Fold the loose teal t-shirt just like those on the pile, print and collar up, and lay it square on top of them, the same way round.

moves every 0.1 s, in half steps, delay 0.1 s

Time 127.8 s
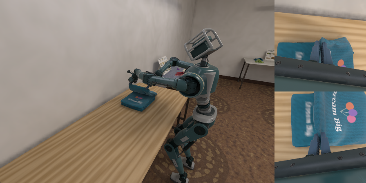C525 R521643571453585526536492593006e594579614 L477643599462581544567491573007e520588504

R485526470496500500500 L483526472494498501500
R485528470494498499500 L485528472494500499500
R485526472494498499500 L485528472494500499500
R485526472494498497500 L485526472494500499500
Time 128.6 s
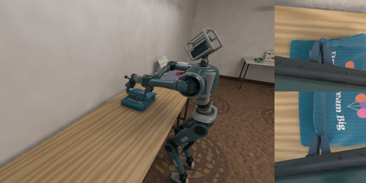C525 R514655559455587519535497594006e587588604 L470655587462584538567497574007e517592498

R486524477496498500500 L486526477494500499500
R492518483496500500500 L490520481496500502500
R495512487 L493512487496500502500
R497506494 L497506494
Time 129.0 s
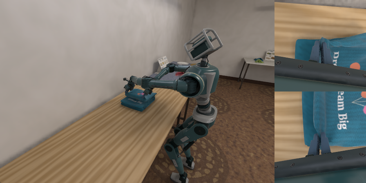C525 R512660555456588517535500594006e585592600 L467660582462585535567500574007e517595496

hold
hold
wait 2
R497504494 L497504494
R493510485 L493510487
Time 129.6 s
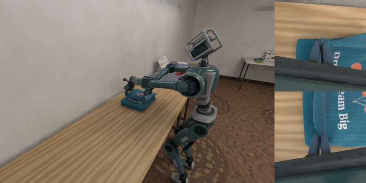C525 R511660554455588517535500594006e584593599 L467660582462586534567500574007e517595496

R490516479 L488516481
R488518479 L486516479
R488518479 L486518477
R488518479 L488518479
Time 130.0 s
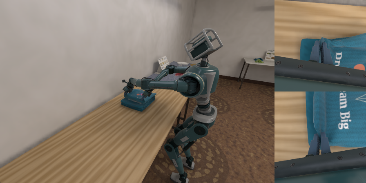C525 R509664550456588517535500594006e583595595 L465663578462586534567500574007e516596493

R490516479 L490518481
R492514481 L490516483
R492514483 L490514483
R492514483498498500500 L491514485
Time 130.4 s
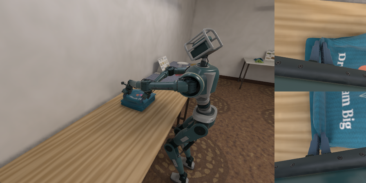C525 R507667546456588517535500594006e581598590 L463667573462586534567500574007e516598491

R491514485 L491516485
R493514487 L491516485
R493514487500500500500 L491514487
R493514487 L493514489
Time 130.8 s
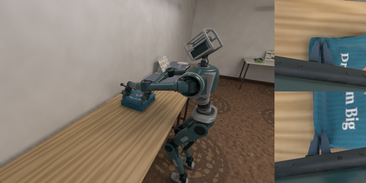C525 R505670543456588516534500594006e580600586 L461670571462586535567500574007e515600489

R495514489 L495514489
L495512491
R498508496
R498508496
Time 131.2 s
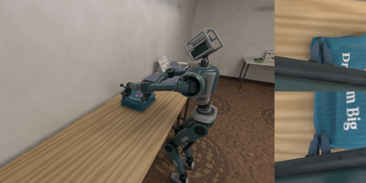C525 R504671542456588517534499594007e580601583 L460671570462585535567500574008e515600488

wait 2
R500500496 L496502496
R500492496498500500516 L496494496498500500516
R498494496 L496494498
hold
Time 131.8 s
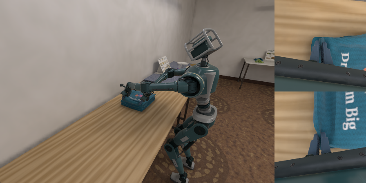C525 R504670541456588516534500594010e580601584 L460670569462586535567500574007e515600487

hold
L500500500
hold
hold
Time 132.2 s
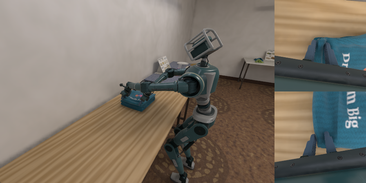C525 R504670541456588516534500594023e580601583 L460670569462586534567500574024e515600487

R498498498500498500500 L498498496
R495494491500496500503 L495496491
R493490487500496502500 L493490489
R493484487502494502504 L495484489500500500504
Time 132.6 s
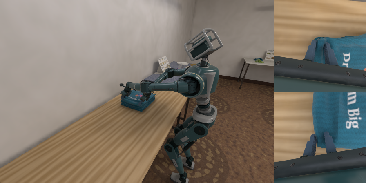C525 R504669540455588515533500594023e580600583 L459669568462586534567500574024e515599486

R495480491502494502500 L497480494
R498476496500496502504 L498476496500500500504
R502468500500498502500 L501470494
R504460500502500502506 L505462494500500500506
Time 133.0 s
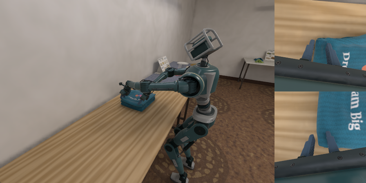C525 R503665538453587514529500596031e579598583 L459665566462586534567500574032e514597484

R506458501 L507458495e495470489
R506456503500502502512 L507456495500500500511
R507456511500504500500 L505456492502500500500
R509454515500506500514 L505456490502500502514
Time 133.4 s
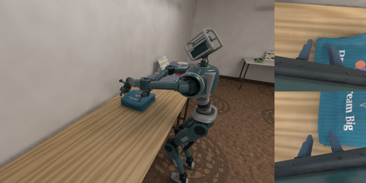C525 R504656539452587515530500595045e579593585 L460656565461586534567500574046e513591481

R512454521500506500500 L505454490502500502500
R515452528500506500514e511462531 L507454491502500502514
R519450534500506500500 L505454488504500502500
R524450542500506500514 L505454484502500502514
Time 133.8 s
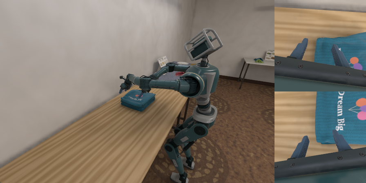C525 R506646543453586517534500594068e581586590 L461646563460584536567500574069e513586476

R528448549500506498500 L504452482502500502500
R529446553500506498514 L505450484502500502514
R533446557500506500500 L506450482502500502500
R536444562500508500515 L506450480502500502514
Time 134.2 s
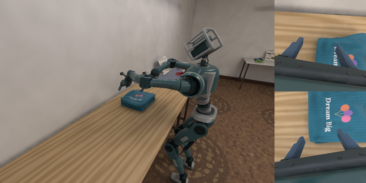C525 R512634554454587519538500593091e585579601 L462636560458583537567500574092e513582470

R538440568500508500500 L506448478502500502500
R538442568500506500507 L506448478502500502508
R531454555500504498500 L506460482
R521470536 L503474490502500500500
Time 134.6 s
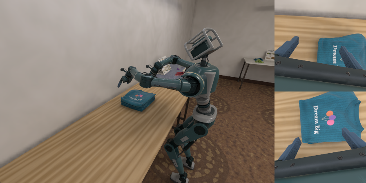C525 R520621568454586521543501590110e595572613 L463624555457581539567500574110e514578464

R508486517 L503488494
R501496506500502500500
hold
hold
